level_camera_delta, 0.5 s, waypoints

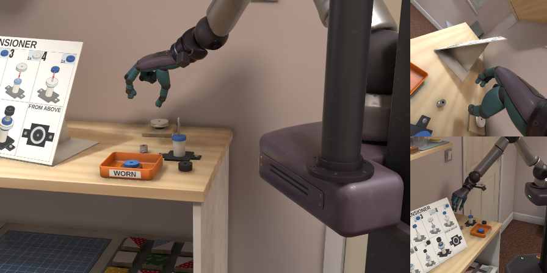R -144 332 1355, -24 94 26, -93 -29 20, 53, tips 15 12 124, 24 81 125, 6 81 125, -10 41 65, -22 39 59. Base. Camera 1266, 0 30 95, 100 0 0

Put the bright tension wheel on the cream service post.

R519530631475553496499t499500500i500500500m500500500r500499501l500500499 B500500500
